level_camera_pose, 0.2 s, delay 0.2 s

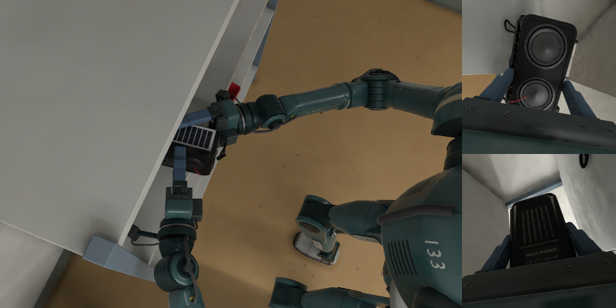R -34 809 307, -93 -11 -35, -4 98 -19, 88. L -31 788 240, -2 17 99, 6 -98 17, 84. Camera 1805, 9 94 32, 100 -9 0
R492702327407489465496598481088 L492697310498517599506402517084

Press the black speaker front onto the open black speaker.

R492702327407489465497598479078 L492698310498518598507402518074
